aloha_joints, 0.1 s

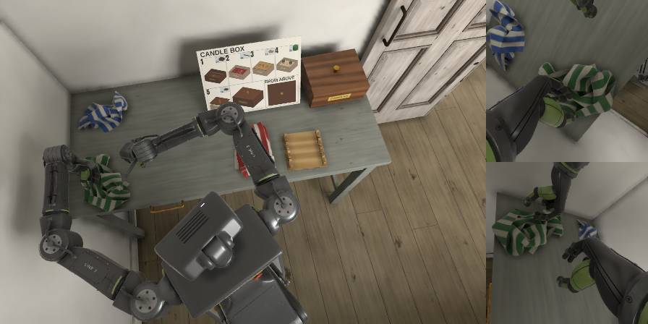R joints 99 11 -100 89 67 -61 61, 527 80 950, 0 -1 -100, 90 45 0, 40, tips 15 19 125, 24 74 126, 6 74 125, -10 40 66, -22 40 59. L joints 89 31 -88 56 89 -88 -22, 573 272 910, -39 42 -82, -57 59 57, 27, tips 15 -27 124, 24 -68 125, 6 -69 125, -10 -40 66, -21 -39 59. Torso joints 380. Base. Camera -72 -17 2052, 31 -20 -93, -58 -82 -2
[1.548, 0.544, -1.542, 0.974, 1.549, -1.530, -0.376, 0.28, 0.015, -0.027, 0.124, 0.024, -0.068, 0.125, 0.006, -0.069, 0.125, -0.010, -0.040, 0.066, -0.021, -0.039, 0.059, 1.731, 0.184, -1.745, 1.553, 1.165, -1.064, 1.066, 0.41, 0.015, 0.019, 0.125, 0.024, 0.074, 0.126, 0.006, 0.074, 0.125, -0.010, 0.040, 0.066, -0.022, 0.040, 0.059, 0.380, 0.000, 0.000, 0.000]

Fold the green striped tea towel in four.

[1.519, 0.506, -1.562, 0.909, 1.537, -1.557, -0.459, 0.28, 0.015, -0.026, 0.124, 0.024, -0.068, 0.125, 0.006, -0.068, 0.125, -0.010, -0.040, 0.066, -0.021, -0.039, 0.059, 1.731, 0.183, -1.745, 1.553, 1.165, -1.065, 1.067, 0.41, 0.015, 0.019, 0.125, 0.024, 0.074, 0.125, 0.006, 0.074, 0.125, -0.010, 0.040, 0.066, -0.021, 0.040, 0.059, 0.380, 0.000, 0.000, 0.000]
